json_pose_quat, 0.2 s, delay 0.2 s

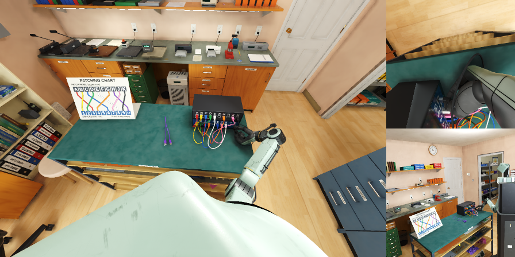R 592 374 914, -15 98 -13, -10 -14 -98, 0, tips 19 43 148, 22 69 149, 8 54 76, -13 52 67. Base. Head 59 52. Camera 68 64 1606, 32 53 -79, 86 -51 0
{"arm": {"position": [0.592, 0.374, 0.914], "rotation": [0.655, -0.751, -0.009, 0.089], "gripper": 0.000, "thumb": [0.019, 0.043, 0.148], "index": [0.022, 0.069, 0.149], "middle": [0.008, 0.054, 0.076], "ring": [-0.013, 0.052, 0.067]}, "base": [0.000, 0.000, 0.000], "head": [1.030, 0.907]}

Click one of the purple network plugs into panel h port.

{"arm": {"position": [0.569, 0.345, 0.921], "rotation": [0.664, -0.745, 0.006, 0.067], "thumb": [0.022, 0.060, 0.142], "index": [0.025, 0.051, 0.143], "middle": [0.008, 0.053, 0.076], "ring": [-0.013, 0.051, 0.067]}}
